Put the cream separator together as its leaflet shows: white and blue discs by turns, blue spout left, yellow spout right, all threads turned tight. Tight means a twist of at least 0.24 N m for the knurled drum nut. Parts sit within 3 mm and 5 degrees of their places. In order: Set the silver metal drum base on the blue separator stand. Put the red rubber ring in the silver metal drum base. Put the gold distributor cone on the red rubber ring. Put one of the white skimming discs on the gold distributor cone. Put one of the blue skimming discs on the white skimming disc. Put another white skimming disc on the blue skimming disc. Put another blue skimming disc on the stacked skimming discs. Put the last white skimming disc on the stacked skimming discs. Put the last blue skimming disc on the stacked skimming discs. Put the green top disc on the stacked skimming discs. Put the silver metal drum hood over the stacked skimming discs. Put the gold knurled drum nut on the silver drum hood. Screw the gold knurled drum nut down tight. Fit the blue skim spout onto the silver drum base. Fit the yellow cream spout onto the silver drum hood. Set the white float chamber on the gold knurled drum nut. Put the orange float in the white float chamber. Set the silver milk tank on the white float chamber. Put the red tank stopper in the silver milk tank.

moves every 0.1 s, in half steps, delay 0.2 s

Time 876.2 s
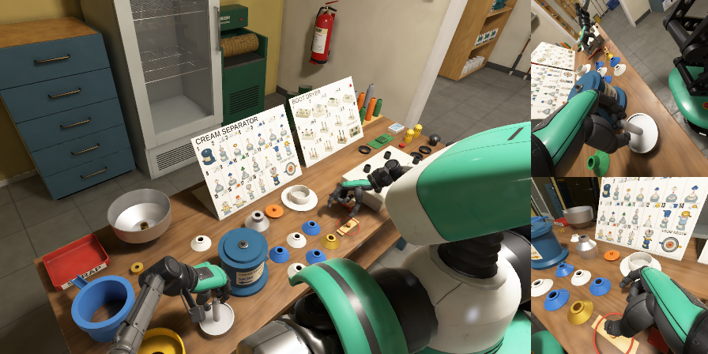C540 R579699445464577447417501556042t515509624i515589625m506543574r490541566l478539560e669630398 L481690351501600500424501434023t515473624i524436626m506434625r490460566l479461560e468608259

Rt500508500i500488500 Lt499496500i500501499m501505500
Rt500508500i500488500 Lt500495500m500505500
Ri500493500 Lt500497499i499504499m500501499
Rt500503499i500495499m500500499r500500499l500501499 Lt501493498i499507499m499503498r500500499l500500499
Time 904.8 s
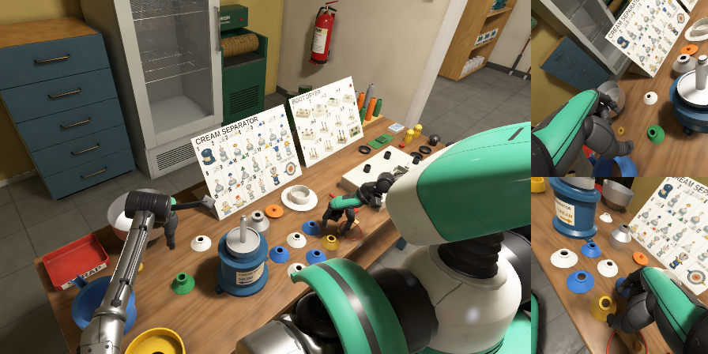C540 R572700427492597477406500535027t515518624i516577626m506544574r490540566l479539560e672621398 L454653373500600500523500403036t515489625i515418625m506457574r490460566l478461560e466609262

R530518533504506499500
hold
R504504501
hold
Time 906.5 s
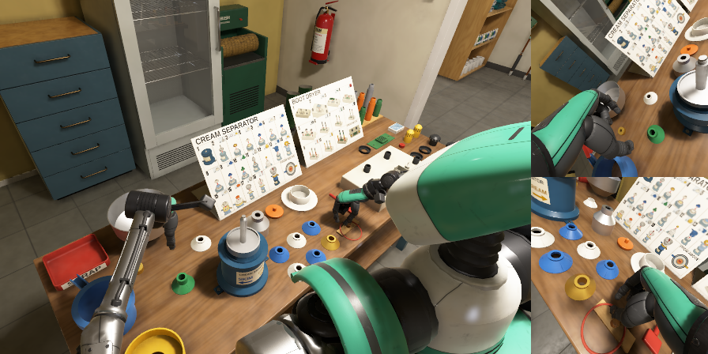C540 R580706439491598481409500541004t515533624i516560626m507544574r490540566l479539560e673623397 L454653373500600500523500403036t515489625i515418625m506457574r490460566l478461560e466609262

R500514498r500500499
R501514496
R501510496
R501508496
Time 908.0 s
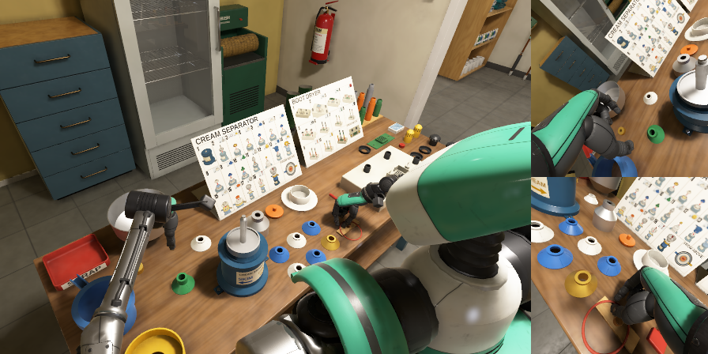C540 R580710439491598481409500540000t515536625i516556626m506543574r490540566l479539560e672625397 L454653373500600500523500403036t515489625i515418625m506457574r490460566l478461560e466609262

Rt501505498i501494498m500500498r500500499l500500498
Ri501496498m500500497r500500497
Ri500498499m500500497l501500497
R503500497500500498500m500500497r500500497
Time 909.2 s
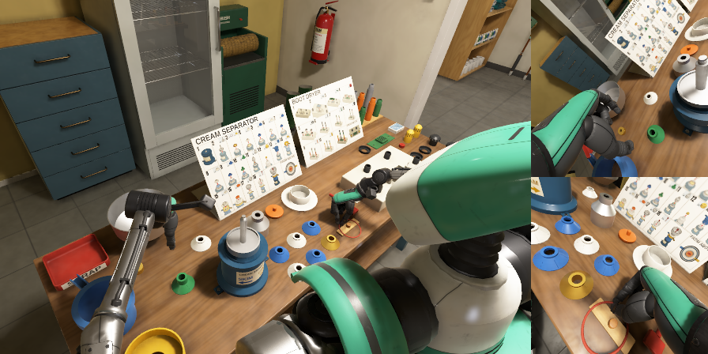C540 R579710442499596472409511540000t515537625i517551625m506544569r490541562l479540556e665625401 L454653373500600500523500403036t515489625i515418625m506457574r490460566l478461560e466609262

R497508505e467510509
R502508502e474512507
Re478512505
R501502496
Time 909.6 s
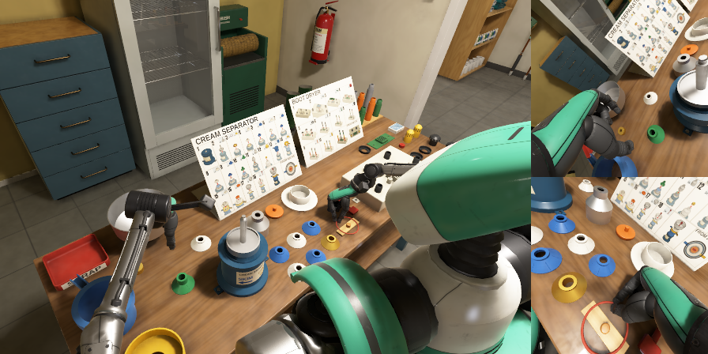C540 R578711445503594467410517539000t515537625i517551625m506544569r490541562l479540556e660626403 L454653373500600500523500403036t515489625i515418625m506457574r490460566l478461560e466609262

hold
hold
hold
Rt500503499i500499500
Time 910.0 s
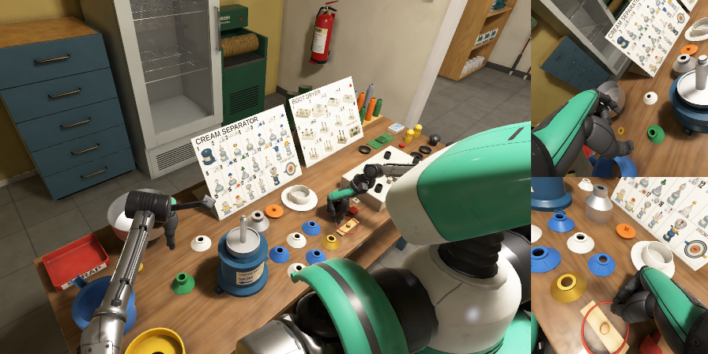C540 R577712445503595467410517539000t515537625i517551625m506544569r490541562l479540556e659626403 L454653373500600500523500403036t515489625i515418625m506457574r490460566l478461560e466609262

Rt500499500i500501500
hold
Rt500499500i500502501
Rt500499500i499504501
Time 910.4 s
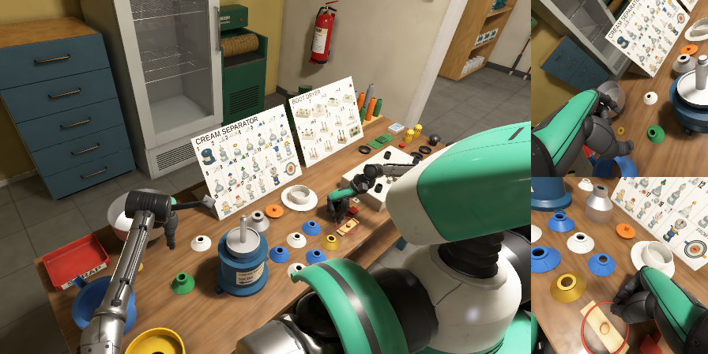C540 R578712445503595468410517539000t515535625i517551625m506544569r490541562l479540556e659626403 L454653373500600500523500403036t515489625i515418625m506457574r490460566l478461560e466609262

Rt500498499i499505501
Rt500493499i498510500m500500502r500500502l500499501
Rt500495500i499508500m500500504l500500502
Rt500499500m500499503r500500502l500500502
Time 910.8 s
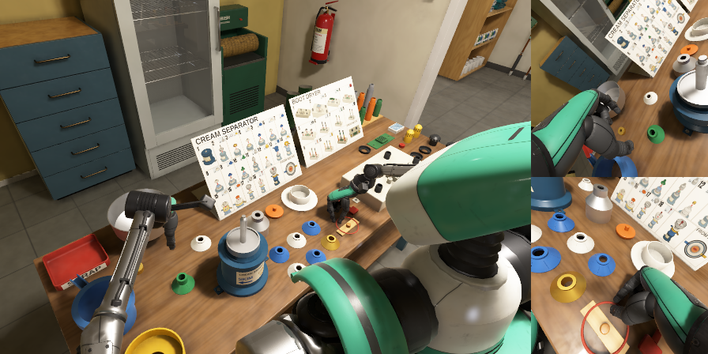C540 R578712445503595468410517539001t515533625i516555626m506544569r490541562l479540556e659626403 L454653373500600500523500403036t515489625i515418625m506457574r490460566l478461560e466609262

Rt500503500i500502500m500500502r500500502l500500502
R502500498500500502500m500500502r500500502
R504500499496504507500
R506500499491508512500l500499501
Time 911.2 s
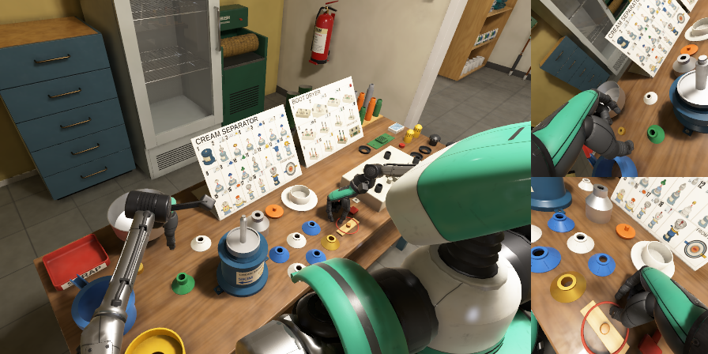C540 R578712445503595468410517539005t515531625i516561626m506543573r490541565l479540558e659626403 L454653373500600500523500403036t515489625i515418625m506457574r490460566l478461560e466609262

R508502502484512517500
R510504502481514522500
R512504503478516526500
R512504503478516526500
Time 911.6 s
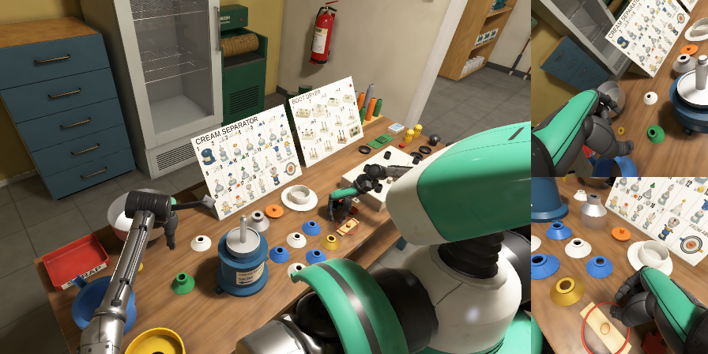C540 R578711446492591460411511544005t515532625i516561626m506543574r490541565l479539560e661629402 L454653373500600500523500403036t515489625i515418625m506457574r490460566l478461560e466609262

R511504505480516526500
R510506502483514523500
R508506500486512517500
R505504497490508510500
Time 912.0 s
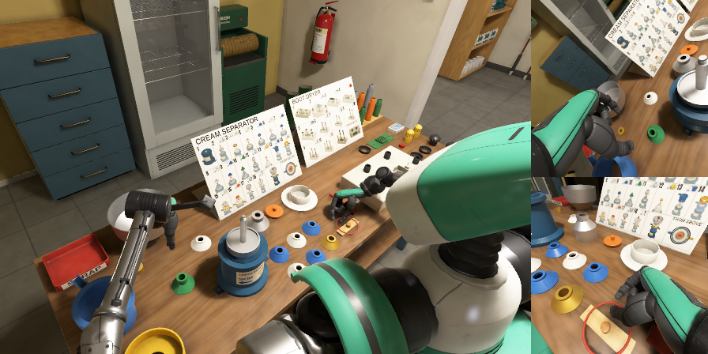C540 R579712447472582450415502552005t515532625i516561626m506543574r490541565l479539560e663636399 L454653373500600500523500403036t515489625i515418625m506457574r490460566l478461560e466609262

R503504497
R501506496500500502500
hold
hold
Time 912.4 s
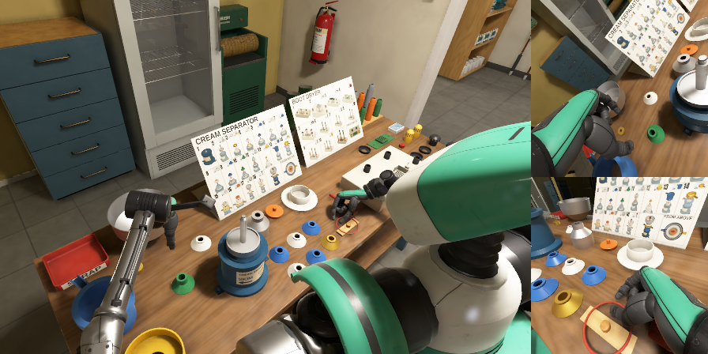C540 R580712447464577447417500556004t516533625i516561626m506543574r490541565l479539560e664640398 L454653373500600500523500403036t515489625i515418625m506457574r490460566l478461560e466609262

R499502496t499503500i500496500
R501500496t499505500i501494500
Rt499506500i501493500
Rt499506499i501493499
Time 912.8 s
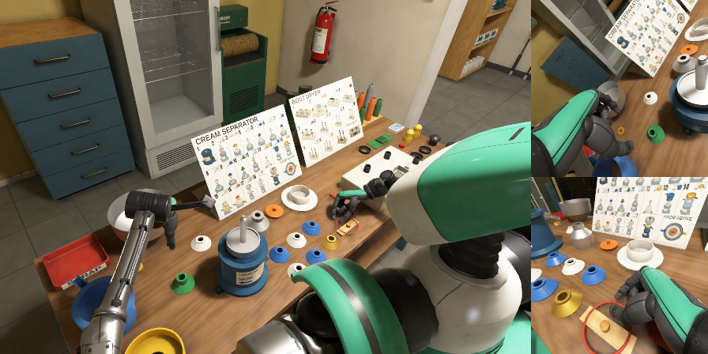C540 R580712447464576447417500556003t516534625i516559626m506543574r490541565l479539560e664640398 L454653373500600500523500403036t515489625i515418625m506457574r490460566l478461560e466609262

Rt498506499
Rt499502499i500498499
Rt499505498i500494498m500500499r500500499l500501499
Ri501494498m500500497r500500497l501500498
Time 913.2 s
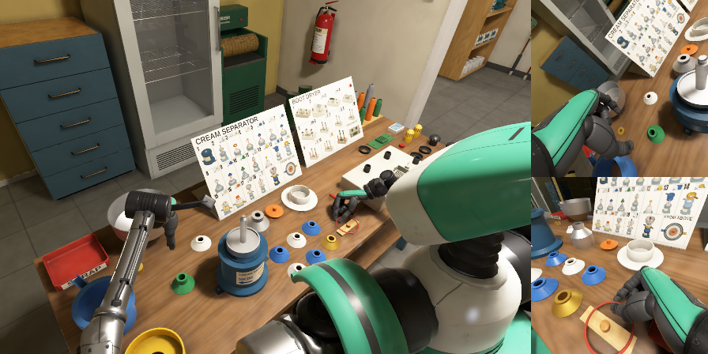C540 R580712447464577447417500556000t516538625i517554626m506543574r490541565l479539560e664640398 L454653373500600500523500403036t515489625i515418625m506457574r490460566l478461560e466609262

Rl501500497
Rt500504499m500500497r500500497
R501496496
R501492496i500496499m500500498l500501498
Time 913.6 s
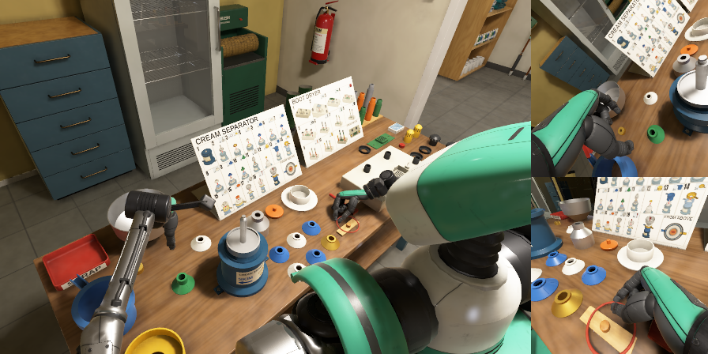C540 R580712447464577447417500556000t516538624i517553626m506543571r490541563l479539557e664640398 L454653373500600500523500403036t515489625i515418625m506457574r490460566l478461560e466609262

R501486496
R501482496
R503478497
R503478497
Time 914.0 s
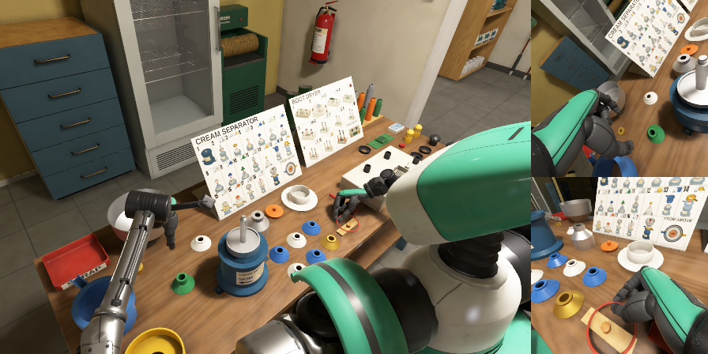C540 R580710447464577447417500556000t516538624i516553626m506543569r490541561l479540555e664639398 L454653373500600500523500403036t515489625i515418625m506457574r490460566l478461560e466609262

R501486496
hold
hold
hold
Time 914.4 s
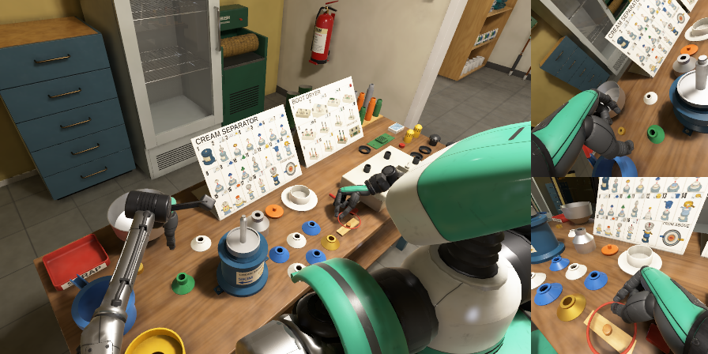C540 R580707447464577447417500556000t516538624i516553626m506543569r490541561l479540555e666638397 L454653373500600500523500403036t515489625i515418625m506457574r490460566l478461560e466609262

R495476495
R488454489
R473434482
R457432470
R440426464
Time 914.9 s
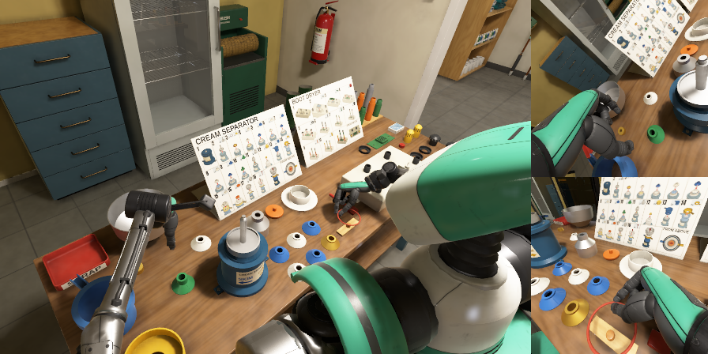C540 R578701446464577447417500556000t515538624i516553626m506543569r490541561l479540555e667636397 L454653373500600500523500403036t515489625i515418625m506457574r490460566l478461560e466609262

R429426458
R424428454
R423432452e460472524
R421436452e453470526
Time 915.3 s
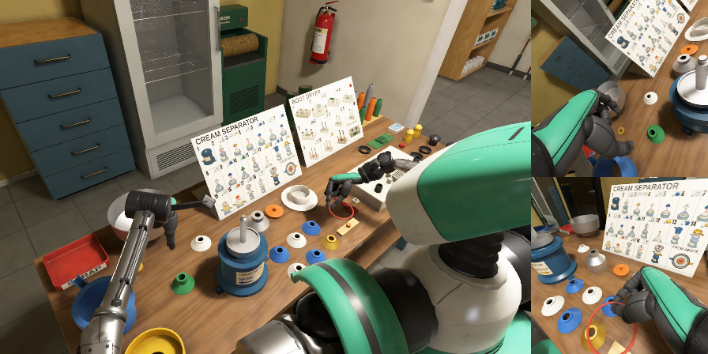C540 R565687439464577447417500556000t515538624i516553626m506543569r490541561l479540555e668630398 L454653373500600500523500403036t515489625i515418625m506457574r490460566l478461560e466609262

R419436451
R419442449
R417440451
R417444449e431470524
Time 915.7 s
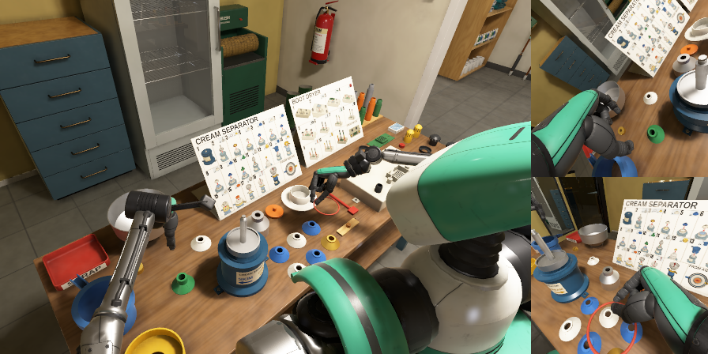C540 R549674430464577447417500556000t515538624i516553626m506543569r490541561l479540555e663623402 L454653373500600500523500403036t515489625i515418625m506457574r490460566l478461560e466609262

R415442448t502505499m500500499r499501499e428466521
R416446446500500500500e422466518
R416448446e419470515
R413450448e416472510
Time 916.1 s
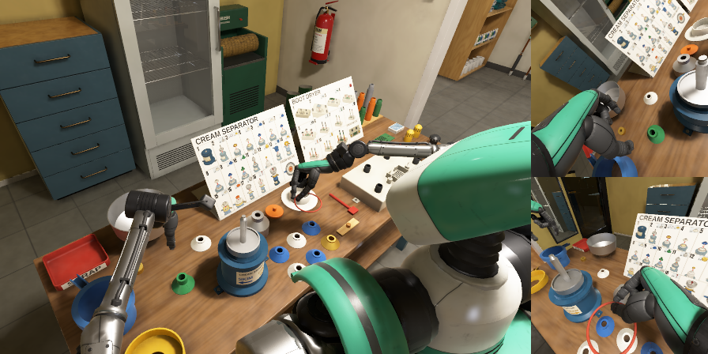C540 R532662421464577447417500556000t516538625i516553626m506544568r490541561l479540555e653615406 L454653373500600500523500403036t515489625i515418625m506457574r490460566l478461560e466609262

R413452448e413474505
R412452446e406472500
R412458444
R410462443
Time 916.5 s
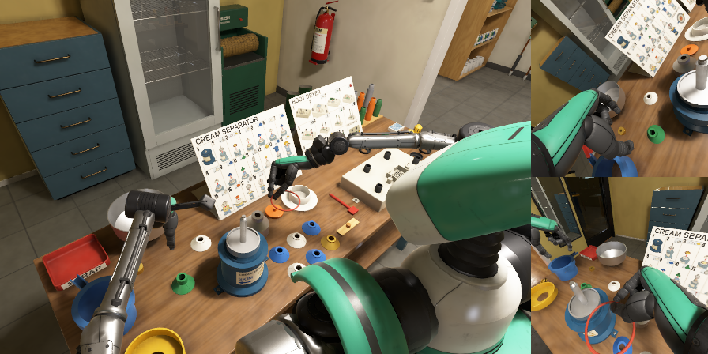C540 R514652411465577446417500555000t517539625i516553626m506543568r490541561l479540555e638606408 L454653373500600500523500403036t515489625i515418625m506457574r490460566l478461560e466609262

R410472445
R417500449e410506482
R432534456e420520482
R461570473
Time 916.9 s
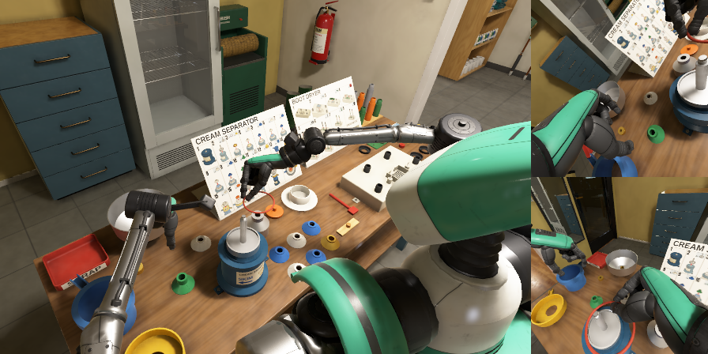C540 R496645401465577446417500555000t517539625i516553626m506543568r490541561l479540555e621600406 L454653373500600500523500403036t515489625i515418625m506457574r490460566l478461560e466609262

R488592489t500504498i501495498
R505598497
R505580497
R503546495
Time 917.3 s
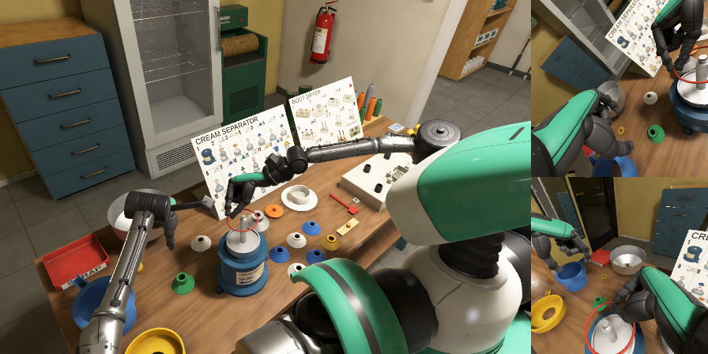C540 R488659397465577446417500555000t516538624i516553626m506543568r490541561l479540555e610604403 L454653373500600500523500403036t515489625i515418625m506457574r490460566l478461560e466609262

R503518495
hold
hold
hold
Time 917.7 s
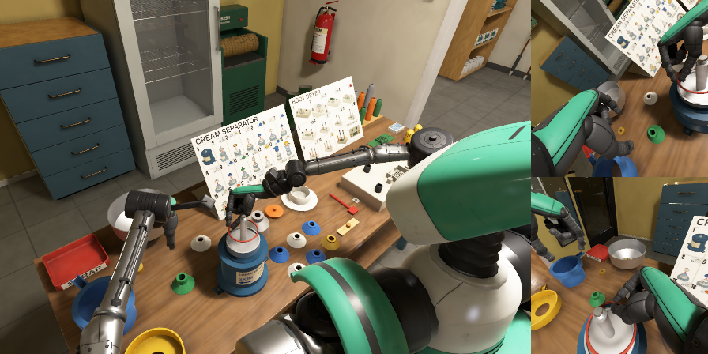C540 R488667397464576446417500555000t516538624i517553625m506543568r490541561l479540555e609609404 L454653373500600500523500403036t515489625i515418625m506457574r490460566l478461560e466609262

hold
R504502491498500510500
R505504487496500520500e515548507
R507508485492500525500e521562509
R505508487492500525500
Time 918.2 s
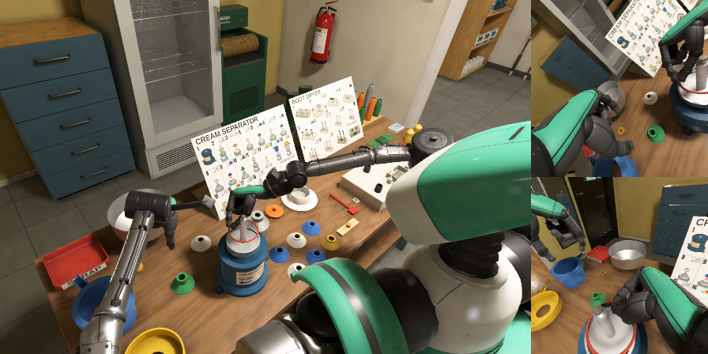C540 R488668396461574445417497555000t516538624i517553625m506543568r490541561l479540555e610610404 L454653373500600500523500403036t515489625i515418625m506457574r490460566l478461560e466609262

R505516489496500518500
R502520492
R502516492
R502510490
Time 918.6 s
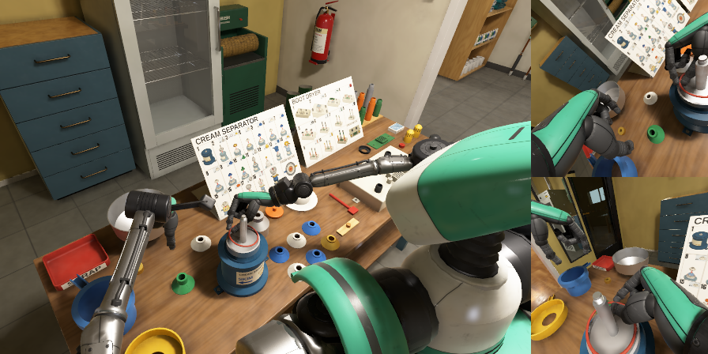C540 R489670395452566443418488555000t516538624i517553625m506543568r490541561l479540555e614618406 L454653373500600500523500403036t515489625i515418625m506457574r490460566l478461560e466609262

R502504492
hold
hold
hold
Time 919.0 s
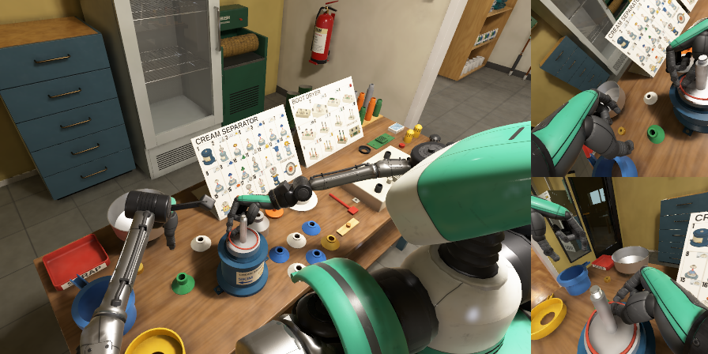C540 R489672395452566443418488555000t516538624i517553625m506543568r490541561l479540555e614620406 L454653373500600500523500403036t515489625i515418625m506457574r490460566l478461560e466609262

Rt500502500i500498500
Rt500501500i500499500
Rt500499500i500501500
Rt500498499i500502499
Rt500498499i500503499
Rt500497500
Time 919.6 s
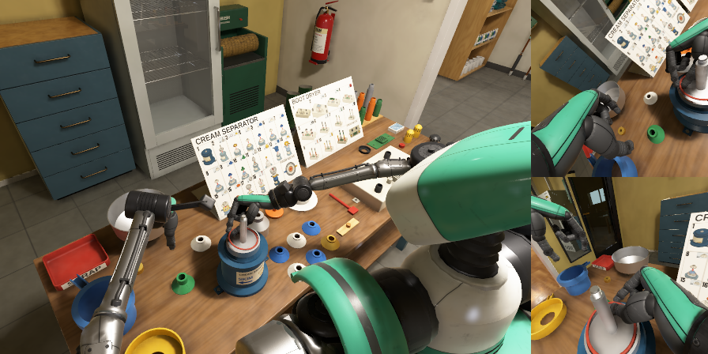C540 R489672395452566443418488555000t516537624i516554626m506543568r490541561l479540555e614620405 L454653373500600500523500403036t515489625i515418625m506457574r490460566l478461560e466609262

Rt500496500i499506500m500500502r500500502l500500502
Rt500498501m500499503r500499503l500499502
Rm500500505r500498503l500499503
Rt499499501m500500502r500499503
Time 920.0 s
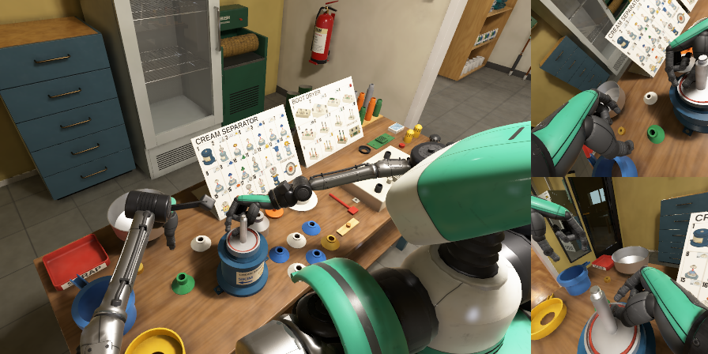C540 R489672395452566443418488555001t516534624i516557625m506544569r490541561l479540555e614620405 L454653373500600500523500403036t515489625i515418625m506457574r490460566l478461560e466609262

R507490497m500500502l501500502
R515476507m500500502
R524460520r500500501
R530448529
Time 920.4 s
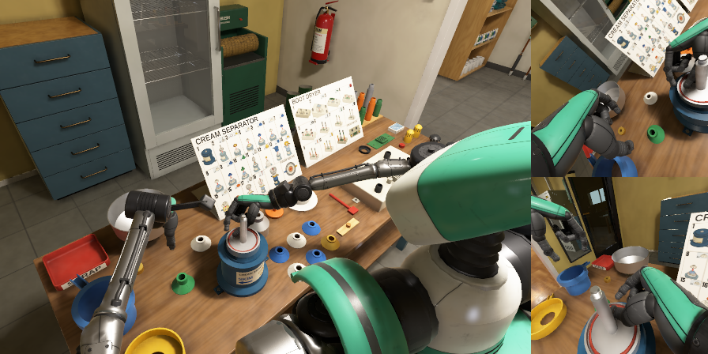C540 R489672395452566443418488555004t515532625i516560625m506543573r490540565l478539559e615620406 L454653373500600500523500403036t515489625i515418625m506457574r490460566l478461560e466609262

R527454525
R516474512
hold
hold
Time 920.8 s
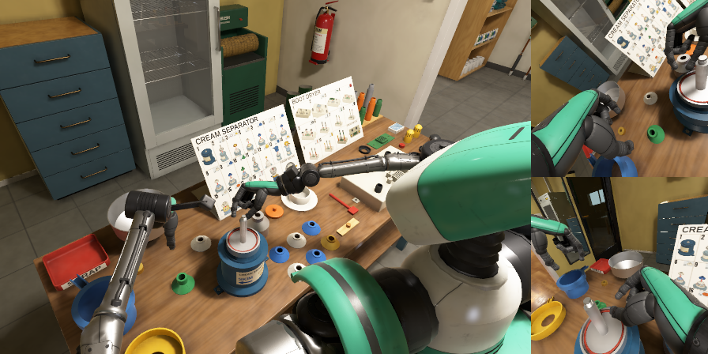C540 R494663401451566443418487556005t515532625i516561625m506543574r490540566l479539559e621619407 L454653373500600500523500403036t515489625i515418625m506457574r490460566l478461560e466609262

hold
R532500503505498495500t500498499i499503500
R563504512508496490500t500492499i499508500
R587510521513496489500t500487499i499513500e560498507
